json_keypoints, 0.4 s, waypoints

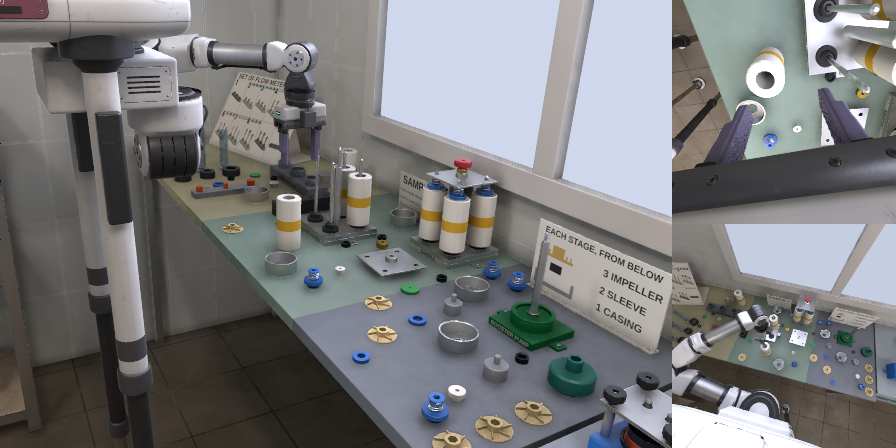R 567 107 220, 1 0 -100, 100 8 1, 68. Base. Camera -38 -1109 588, 47 80 -36, 87 -49 4
{"arm": {"points": [565.9, 106.7, 339.5, 523.2, 103.4, 219.0, 611.4, 110.5, 220.1]}, "base": [0.0, 0.0, 0.000]}

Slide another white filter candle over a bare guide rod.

{"arm": {"points": [540.9, 107.9, 281.7, 497.2, 103.9, 161.5, 585.4, 111.0, 161.8]}, "base": [-0.1, 0.2, 0.000]}
